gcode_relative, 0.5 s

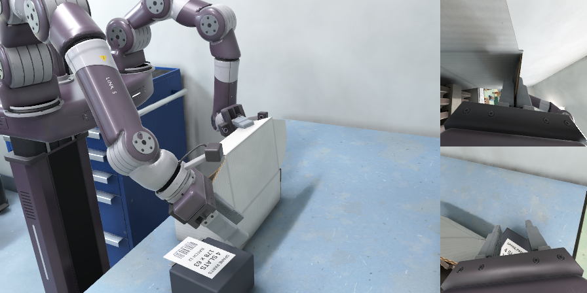R 599 -275 157, 60 36 -71, 51 -86 0, 50. L 498 37 216, 64 -73 23, -34 0 94, 8. Base. Camera 852 -824 571, -41 82 -40, 90 43 -5

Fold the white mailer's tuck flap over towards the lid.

T1 G91 G1 X0.3 Y-0.1 Z-0.3
T2 G91 G1 X10.1 Y0.4 Z26.1 A-0.3 B-1.7 C-0.1 S59.6
